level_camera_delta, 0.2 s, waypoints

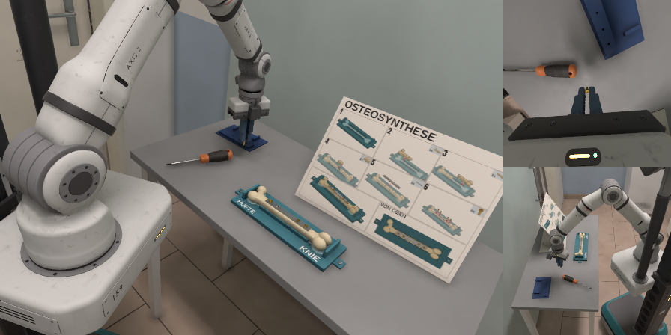R 43 503 910, 0 100 0, 89 0 46, 7. Base. Camera 596, 7 56 83, 99 -12 0

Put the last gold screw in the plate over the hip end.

R523500436499461500493 B500500500
